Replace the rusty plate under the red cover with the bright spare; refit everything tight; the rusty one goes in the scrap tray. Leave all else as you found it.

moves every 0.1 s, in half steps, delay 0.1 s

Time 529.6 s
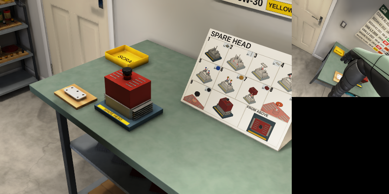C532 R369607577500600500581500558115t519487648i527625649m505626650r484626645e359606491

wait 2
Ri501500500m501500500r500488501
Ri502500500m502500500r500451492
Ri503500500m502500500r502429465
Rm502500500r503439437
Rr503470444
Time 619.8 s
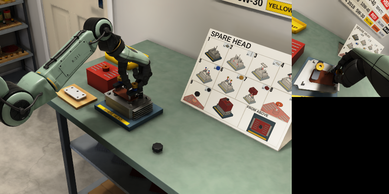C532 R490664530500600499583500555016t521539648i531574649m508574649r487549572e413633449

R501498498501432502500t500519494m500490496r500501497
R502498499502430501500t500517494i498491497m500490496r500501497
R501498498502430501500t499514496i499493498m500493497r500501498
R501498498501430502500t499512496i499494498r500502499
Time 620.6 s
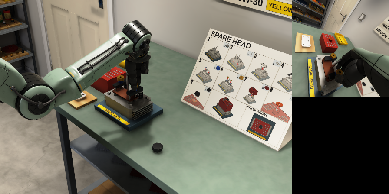C532 R490663530500600500499500600018t520538648i531575649m508575650r487552568e429624450

R498498499501542502500
R498500501500564500500t500500499i500501500m500501500
R498500501500570500500t500499500m500501500
R498500501500570500500t500496500i500504500m500504500
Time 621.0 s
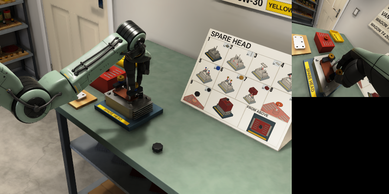C532 R490663530500600500532501595021t520537648i531577650m508577650r487551568e420630447

R500500500499570498500t500496500
R498500501499570498500t500497500
R499500502499568498500r500498505
R499502502499568498500t499499500r500499506
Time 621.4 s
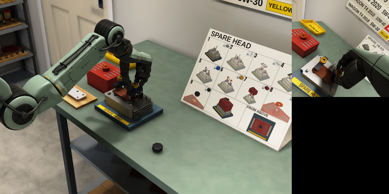C532 R490663530499600500572500569028t520533648i531580650m508581650r487551568e414633448

R499500502498570501500r500500508
R499500502498570501500r500499507
R499500502498572499500t500499501i499501501m500499500r500499506
R499500502498572499500t500502501i499497501m500496500
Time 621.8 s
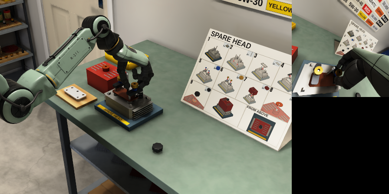C532 R490663530499600501599501516029t520533648i531580650m508581650r487549577e411630457

R501500502498574501500t500504500i500496500m500494499
R501498502498562501500t500506500i500493500m500495500
R501498502498532499500t500506499i500496499m500498499
R500500500498494501500t501512497i499494498m500495498r500500497
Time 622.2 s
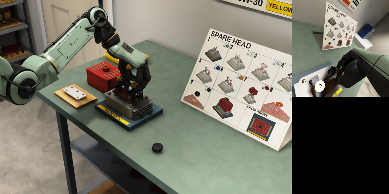C532 R490663531500600501595500468020t520536649i531576650m508576650r487549580e413623466

R498500499498454501500t502521493i499491497m499491496
R499500496500432500500t502521493i499490497m499490496r500500496
R501498496500426500500t502522492i498488496m499488495r500500497
R501498498500426500500t501521493m500489496r500500497
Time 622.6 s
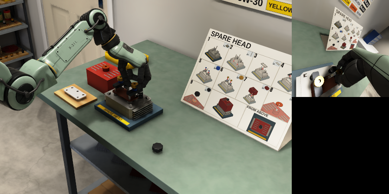C532 R490663531500600500600500504016t521540648i531575650m507575649r487549576e411630457

R501498498502428499500t500520493m500490496r500500497
R501498498502430499500t500519494i499489497r500500497
R501498498502432499500t500518494i499490497m500491497r500501497
R501498498501432502500t500517495m500492497r500501497
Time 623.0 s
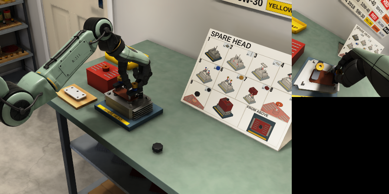C532 R490663530500600499583500556016t521539648i531574650m508574649r487549572e413633449

R501500498501430502500t499515495i498492497m500493497r500501497
R501500498502430501500t499513496i498492498m500493497r500501497
R501498498501430502500t499512496i499494498m500494497
R501498498501430502500m500494498r500502498
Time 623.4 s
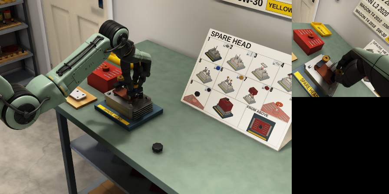C532 R490663530501600500543500590016t520539648i531575650m508575649r487550568e420630447

R502500499501428502500t499511497i499493498
R502498499501442502500t500506498i499496499m500496499r500501500
R501498498501470502500t500501500i499500500m500499500r500499501
Rt501500500i500501500m500501500
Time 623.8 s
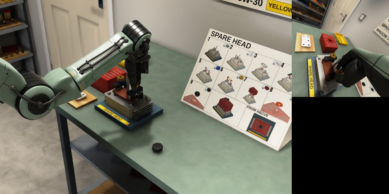C532 R490663530500600500499500600017t520538648i531575650m508575650r487552567e429624450

Rt499500500i500501500
Rt499499500i500501500m500501500
Ri500501500m500501500
Rt500496500i500503500m500504500
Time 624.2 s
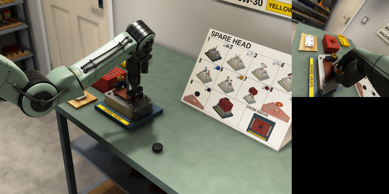C532 R491663530500600500498500600021t520537648i531578650m508577650r487551568e429624450

R498500501i500503500
Ri500503500
R498500501500514500500i500502500
R498500501500542500500m500499500
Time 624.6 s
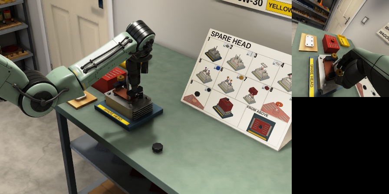C532 R490663530500600500502500600027t520534648i530581650m508580650r487551568e428625449

R498500501500564500500t500499500m500499500r500499503
R498500501500570500500i500499500r500499506
R498500501499570498500t499498500m500501500r500497508
R498500501499570498500m500501500r500499507
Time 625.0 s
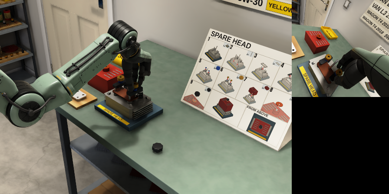C532 R490663530499600500551501586028t520533648i530580650m508580650r487549574e418631447

R499500502499570498500r500499505
R501500502499570498500r500500503
R499500502499568498500r500500502
R499500502499568498500
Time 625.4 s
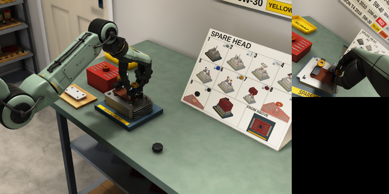C532 R490663530499600501588500548029t519532648i530580650m508580650r487548579e412633450

R501500502498570499500
R501500502498572501500t500499501m500499500
R501498502498574501500t500503501i500496500m500496500
R499500502498578499500t500504500i500495500m500495500
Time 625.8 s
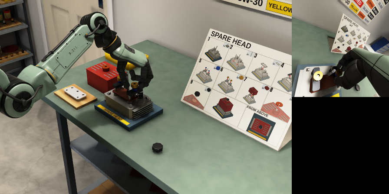C532 R490663530499600501600501495028t519532649i531580650m508579650r487548579e411628460

R499498502498562499500t500506500i500495500m500495500
R501498502498530501500t500505499i500498499m500498499
R499498498498490501500t501511497i499495498m500495497r500500498
R499498498500450500500t502518494i499492497m500492496r500500496
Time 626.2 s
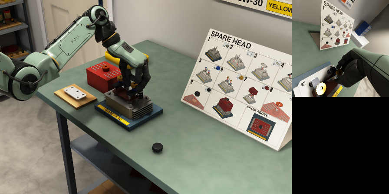C532 R490663531500600500596500472019t520537648i531576650m508576650r487548579e413624465

R499498496500430500500t502522493i499490497m500489496
R501498496500426500500t501521493i499489497r500500496
R501498498502428499500t501521493i498488497m499489496r500500497
R502498499502430499500r500500497
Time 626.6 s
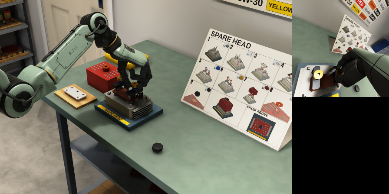C532 R490663530500600500597501526016t521539648i531575650m508575649r487548574e411631454

R501498498502430499500t500520493i498490497r500501497
R501498498502430499500t500518494i498491497m500491497r500501497
R501498498500430500500t500516495i498492497m500493497r500501497
R502498499501430502500t500514496i499493498r500501497
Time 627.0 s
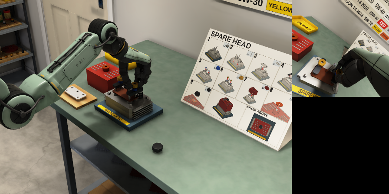C532 R490663530501600499570500572016t521539648i531575650m507575650r487550570e414633448

R502498499502430501500t499513496m500494497
R501498498502430501500t499513496r500501498
R502498499501430502500r500502499
R502498499501428502500t500512496
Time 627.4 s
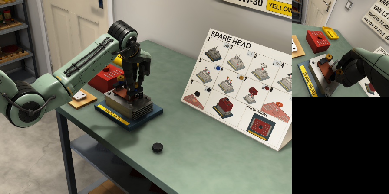C532 R490663530500600499523500597017t520539648i531575650m507575649r487551568e423628448

R502498499501444502500t500506498i499497499m500497499r499500500
R502498499501474502500t501500500i500501500m500500501r500499501
R500498500500510500500m500501500
R498498499500546500500t499500500i500501500m500501500
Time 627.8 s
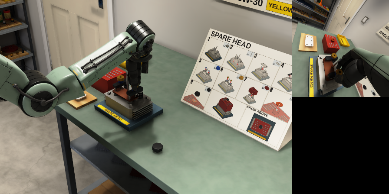C532 R491663530500600500503500600020t521537648i531576650m507576650r486551568e428625449

R498500499500566500500t499500500i500501500m500501500
R498500501500570500500t500499500i500501500m500501500
R499500502500570500500t500496500i500503500m500504500
R498500501499568498500t500497500m500504499
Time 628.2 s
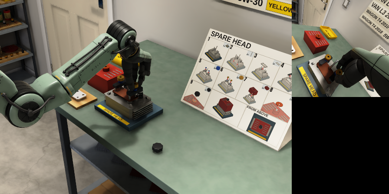C532 R490663530499600500552500585023t520536648i531578650m507578650r487551568e418632447

R498500501499568498500t500497500m500502500r500499500
R499500502499570498500t500498500r500498505
R499502502498570499500t500498500r500498507
R499502502498568501500r500498508
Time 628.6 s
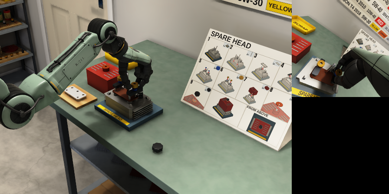C532 R490663530500600500589500547028t520533648i531580650m507580650r487549573e412633451

R499500502500570500500m501500500r500500506
R499500502498572499500i499499500m501499500r500500505
R499498502498574499500t500503500i499495500m501496500
R499500502498576501500t500504500m500495500
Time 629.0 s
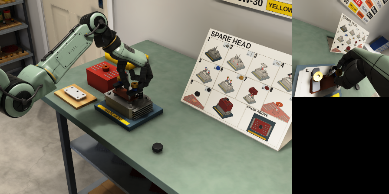C532 R490663531500600501600500493027t520533648i531579650m508579650r487548580e411628460

R501500502498558501500i500495500m500495500
R500500500496526501500t500503500i501500500
R499500498498486501500i500498499m500498499r500500499
R498500499500448500500t501511497i499494498m499494497r500500497
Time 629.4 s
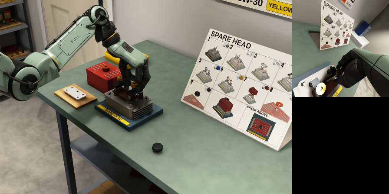C532 R490663531500600500596500473020t520536648i531576650m508576650r487548580e413624465

R499498496500428500500t502519494i498490497m499491496r500500496
R499498498500426500500t502521492i498488496m499489495
R499498498500428500500t501520493r500500496
R499498498502428499500t501521493i498486496m500489496
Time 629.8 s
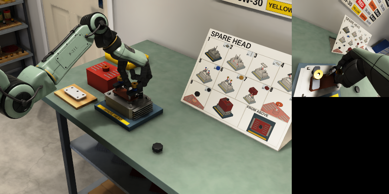C532 R490663530500600499596500527016t521539647i531575650m507574649r487548576e411632454

R501498498502430499500r500500497
R501498498500432500500t500520493r500501497
R499498498501430502500t500519494i498488496m500490496r500501497
R499498498502430501500t500515495i498490497m500492497r500501497
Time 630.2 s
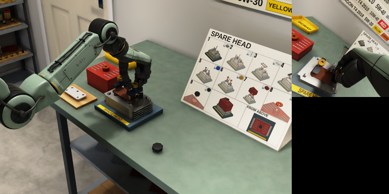C532 R490663530500600499569500573016t520539648i531574650m508574650r487549571e415633448

R501498498502430501500t500513496i499491497m500493497r500501497
R501498498501430502500t500512497i499492498m500494498
R501498498501430502500t500511497r500501498
R501498498501430502500t500510497i498493498m499494498r500501499
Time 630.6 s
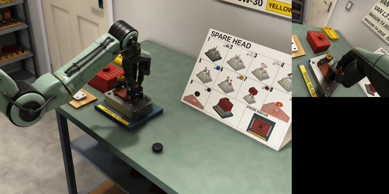C532 R490663530501600500522500598017t519538648i531574650m508574650r487550568e423628448

R499498498501446502500t500505499i499497499m500497499
R499498498501476502500t501500500i500500499m500500499r500499501
R499500498501514502500i501500500m500501500r500499501
R498500499500548500500t500499500i501500500m500501500
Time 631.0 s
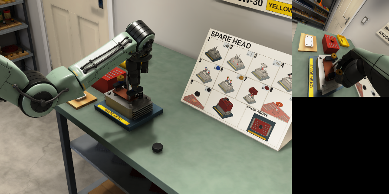C532 R491663530500600500504500600019t520537648i531576650m508576650r487550569e428625449

R498498499500566500500i500501500m500501500
R498498501500570500500t500498500i499502500m500501500
R498500501500570500500t500496499i499504499m500503499
R500502500499570498500t500497500i500504500
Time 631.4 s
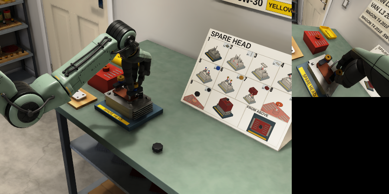C532 R490663530499600500553500585023t520535648i531578650m508578650r487550569e418632447

R498500501498570499500i500502500
R497500503498570501500r500499505
R499500502499570498500t500499500r500499507
R501500502499570498500t500499500r500498507
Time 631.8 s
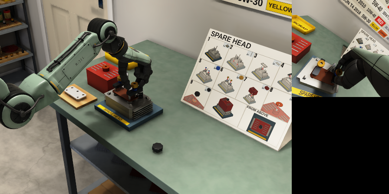C532 R490663530499600501589500546027t520533648i531580650m508580649r487549573e412633451

R501500502498570501500r500499506
R499500504498572501500i500499500r500500505
R499498504498574499500t500503500i500496500m500496500
R499498502498576499500i500495500
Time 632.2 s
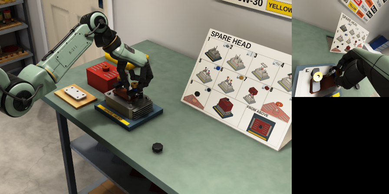C532 R490663530500600501600500492027t520533648i531579650m508580649r487548580e411628460

R501498502498556499500i500495500m500496500
R501500502498524501500t500503500i500499500m500497500
Rm500501500
Rt500504499i499497499m500498499r500500499
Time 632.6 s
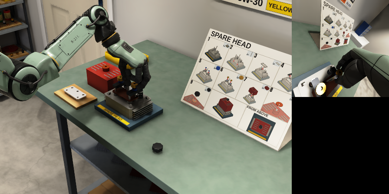C532 R490663531500600501594500467021t520536648i531576650m508576650r487549580e413623466

Rt501513496i498491497m499493497r500500496
Rt501518494i498488496m499490496
Rt501514496i498490497m500493497r500500496
R499498498500476500500r500500497
